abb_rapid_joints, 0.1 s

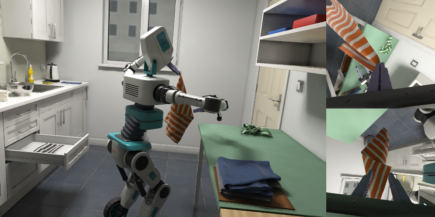R joints 88 80 -98 112 -23 52 -86, 405 -162 968, 8 94 -34, -100 9 0, 50. L joints 118 59 -68 114 114 -74 147, 425 116 1217, 48 -62 -62, 81 5 58, 2. Torso joints 286. Base. Camera -938 -1478 1353, 60 77 -20, 80 -60 7
T_ROB_R: MoveAbsJ [88.1,80.3,-97.7,112.0,-22.7,52.5,-85.6], vmax, fine, tool0;
T_ROB_R: g_MoveTo 49.6;
T_ROB_L: MoveAbsJ [118.4,59.3,-67.6,113.8,113.7,-73.5,147.2], vmax, fine, tool0;
T_ROB_L: g_MoveTo 1.9;
Set_torso [285.8];
Set_base [0.0,0.0,0.0];

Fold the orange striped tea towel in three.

T_ROB_R: MoveAbsJ [88.1,80.5,-97.7,112.1,-22.7,52.5,-85.6], vmax, fine, tool0;
T_ROB_L: MoveAbsJ [118.4,59.4,-67.5,113.9,113.6,-73.5,147.3], vmax, fine, tool0;
T_ROB_L: g_MoveTo 0.0;
Set_base [-18.8,0.7,-6.3];
